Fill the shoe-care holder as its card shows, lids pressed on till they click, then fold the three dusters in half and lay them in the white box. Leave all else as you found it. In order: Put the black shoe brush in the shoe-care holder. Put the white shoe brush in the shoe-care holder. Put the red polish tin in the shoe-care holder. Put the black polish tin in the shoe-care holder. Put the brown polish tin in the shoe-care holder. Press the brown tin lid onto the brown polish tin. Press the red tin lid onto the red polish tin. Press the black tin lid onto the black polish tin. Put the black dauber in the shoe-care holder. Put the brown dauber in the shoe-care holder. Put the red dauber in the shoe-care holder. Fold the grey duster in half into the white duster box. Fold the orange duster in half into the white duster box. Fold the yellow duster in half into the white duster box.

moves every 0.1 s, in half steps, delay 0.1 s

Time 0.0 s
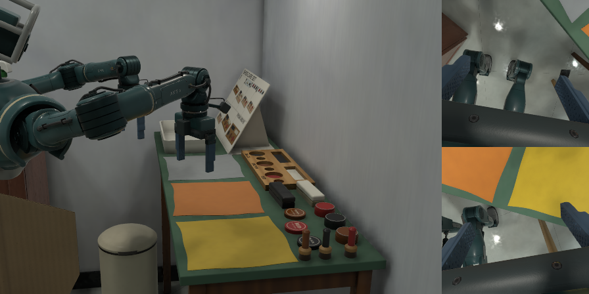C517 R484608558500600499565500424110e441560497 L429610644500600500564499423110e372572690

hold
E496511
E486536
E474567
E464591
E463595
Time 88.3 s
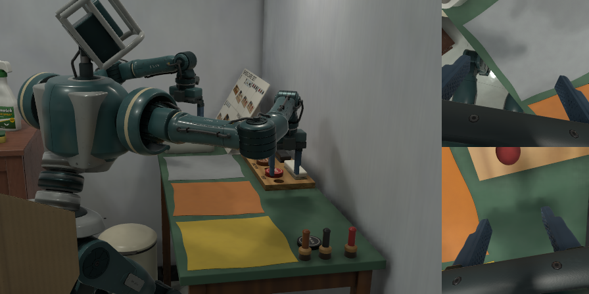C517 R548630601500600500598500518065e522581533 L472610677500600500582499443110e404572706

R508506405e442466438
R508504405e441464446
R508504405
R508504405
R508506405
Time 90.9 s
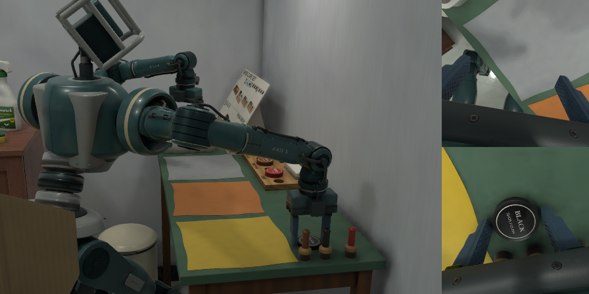C517 R554646528500600500598500518065e486568506 L472610677500600500582499443110e404572706

R500500500
R500500500500500500460
R500500500500500500460
R500500500500500500460
R500500500500500500490
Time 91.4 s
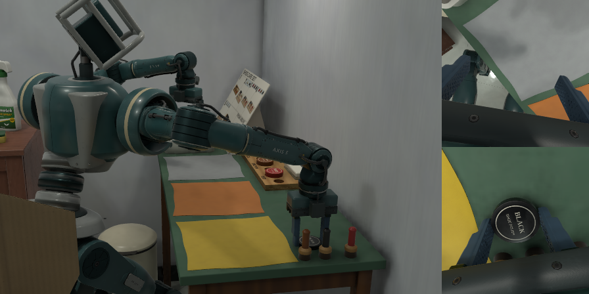C517 R555646528500600500598500518058e486569506 L471610677500600500582499443110e404572706

R500500500500500500490
R500500500500500500490
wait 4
R499480502
R499458504
R498446516
R498448535
R495466560
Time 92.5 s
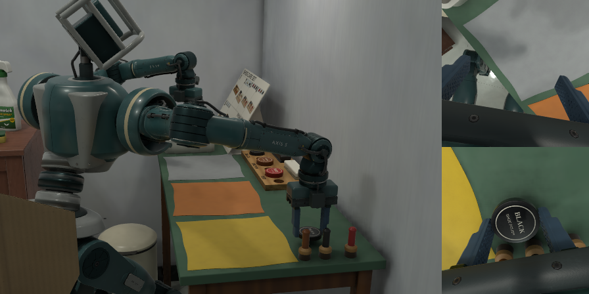C517 R555639530501600500598500518058e485567506 L471610677500600500582499443110e404572706

R494484579
R495494590
R495496594
R493496593e541514517
R493496593
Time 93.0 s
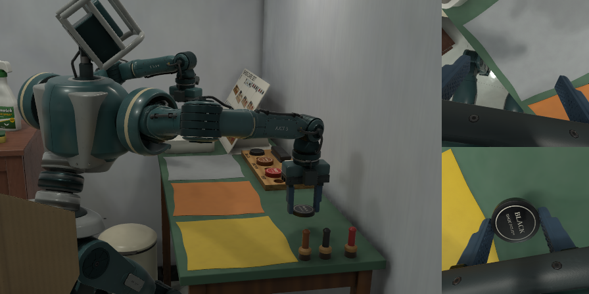C517 R553634550500600500598500518058e491566509 L471610677500600500582500443110e404572706

R495496594
R493496593
R493496593
R493496593
R495496594
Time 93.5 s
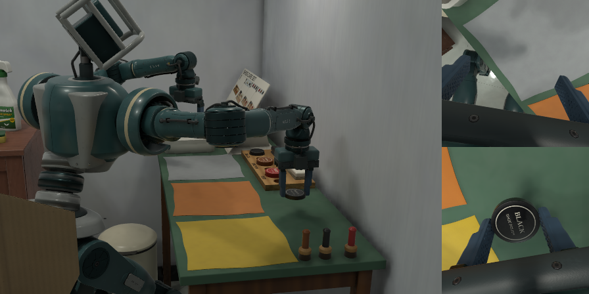C517 R551633575500600500598500518058e504570516 L471610677500600500582500443110e404572706

R495496594
R493498593
R493498593
R491498593
R489498594
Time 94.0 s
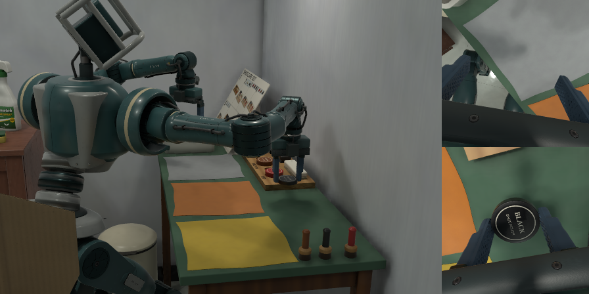C517 R549632600500600500598500517058e520580530 L471610677500600500582500443110e404572706

R489500594
R487500593
R487500593e532526586
R485500593e526524591
R485500593e520522591
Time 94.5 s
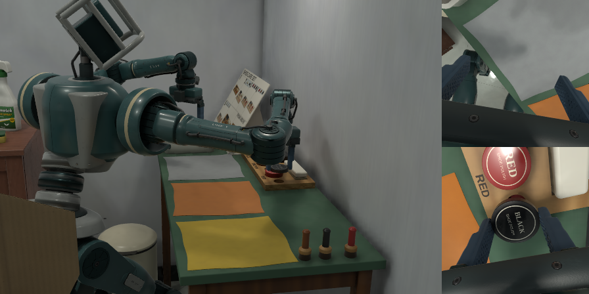C517 R546632624500600500598500517058e530590552 L472610677500600500582500443110e404572706

R485502593500500500500
R487502593
R485502593
R485502593
R485500593
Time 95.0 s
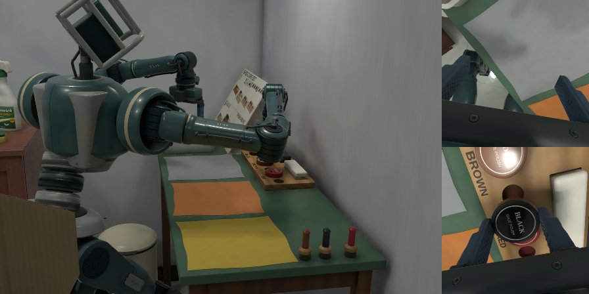C517 R542633649500600500598501517058e534595577 L472610677500600500582500443110e404571706

R485500593
R487500593
R488502591
R486502591
R486506591
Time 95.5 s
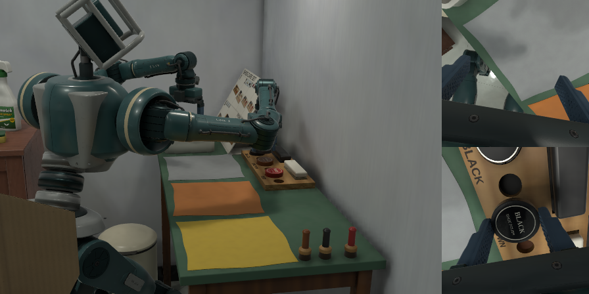C517 R538633674499600500598501517058e529596602 L472610677500600500582500443110e404571706

R487514587
R490516567
R493516547
R498510523
R499504508
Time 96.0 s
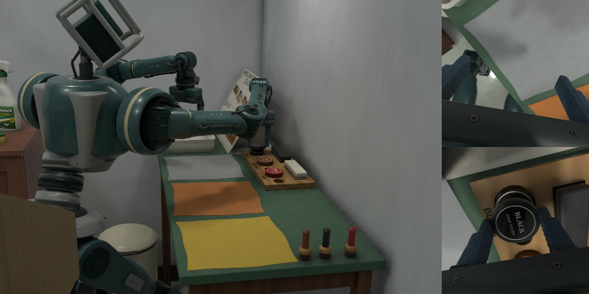C517 R534637693499600500598501517058e520593621 L471610677500600500582500443110e404571706

hold
hold
hold
R500504500
R500506500
R500508500
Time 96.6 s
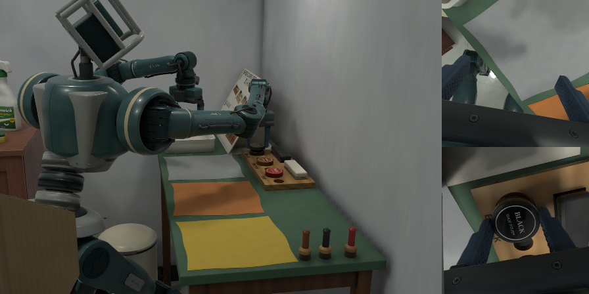C517 R534638694500600500598500517058e519593621 L471610677500600500582499443110e404571706

R500508500
R500508500
R500506500
R501504498
R500504500
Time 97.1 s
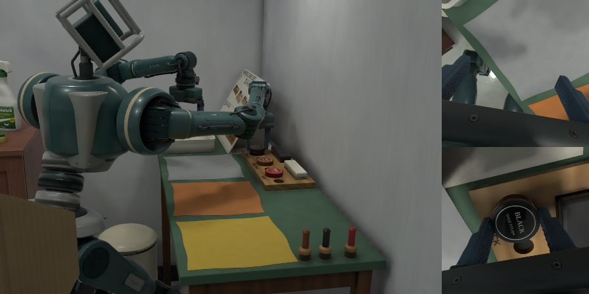C517 R534639694500600500598500517058e519594621 L472610677500600500582499443110e404571706

R500506500
R500506500
R500504500
R500504500
R500506500
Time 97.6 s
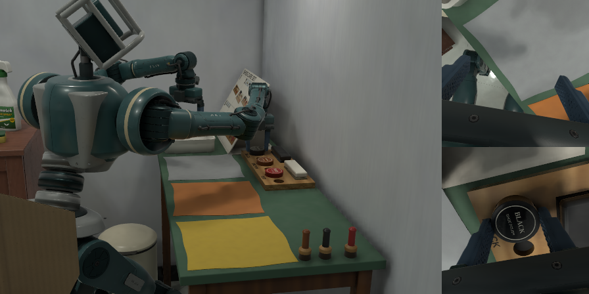C517 R534641694500600500598500517058e519595621 L472610677500600500582499443110e404571706

R500506500
R500504500
R500504500
R500506500
R500508500
R500510500
R500512500
R500514500
R500516500
R500518500
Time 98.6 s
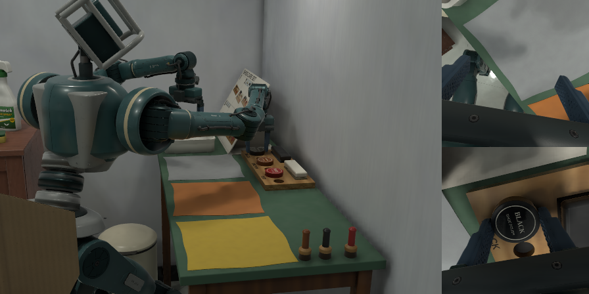C517 R534641694500600500598500517058e519596621 L471610677501600500582499443110e404571706

R500520500
R500522500
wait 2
R500518500e503498497
R500512500e503496497
R500506500
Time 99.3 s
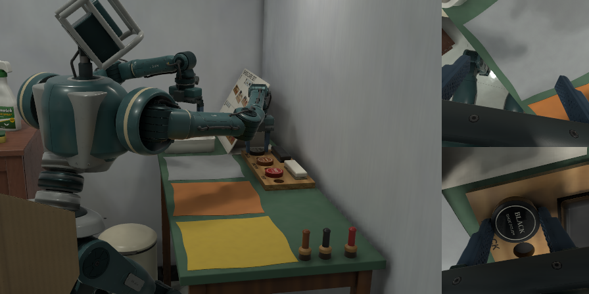C517 R534642694500600500598500517058e519595621 L471610676501600500582499443110e404572706

R500500500
hold
hold
R500500500500500500511
hold
